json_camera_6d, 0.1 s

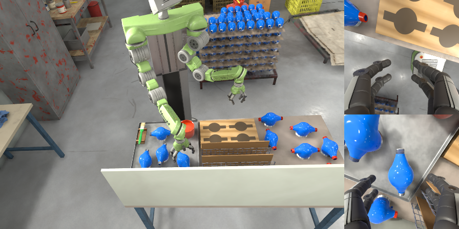R 66 251 1500, 12 68 73, 90 -38 20, 112, tips 18 -64 147, 18 64 146, -18 64 146, -18 -64 147. L 467 -101 1720, 12 67 73, -97 23 -5, 46, tips 18 31 147, 18 -31 147, -18 -31 147, -18 31 147. Base. Camera 1396, -12 -68 -73
{"right": {"position": [0.066, 0.251, 1.500], "rotation": [-0.411, -0.631, 0.658, 0.903, -0.380, 0.200], "gripper": 0.112, "thumb": [0.018, -0.064, 0.147], "index": [0.018, 0.064, 0.146], "middle": [-0.018, 0.064, 0.146], "ring": [-0.018, -0.064, 0.147]}, "left": {"position": [0.467, -0.101, 1.720], "rotation": [0.207, 0.700, -0.683, -0.971, 0.234, -0.054], "gripper": 0.046, "thumb": [0.018, 0.031, 0.147], "index": [0.018, -0.031, 0.147], "middle": [-0.018, -0.031, 0.147], "ring": [-0.018, 0.031, 0.147]}, "base": [0.000, 0.000, 0.000]}

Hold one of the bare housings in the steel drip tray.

{"right": {"position": [0.067, 0.255, 1.504], "rotation": [-0.411, -0.631, 0.658, 0.903, -0.380, 0.200], "gripper": 0.107, "thumb": [0.018, -0.060, 0.147], "index": [0.018, 0.060, 0.146], "middle": [-0.018, 0.060, 0.146], "ring": [-0.018, -0.061, 0.147]}, "left": {"position": [0.467, -0.101, 1.720], "rotation": [0.207, 0.699, -0.684, -0.971, 0.234, -0.054], "gripper": 0.046, "thumb": [0.018, 0.031, 0.147], "index": [0.018, -0.031, 0.147], "middle": [-0.018, -0.031, 0.147], "ring": [-0.018, 0.031, 0.147]}, "base": [0.000, 0.000, 0.000]}
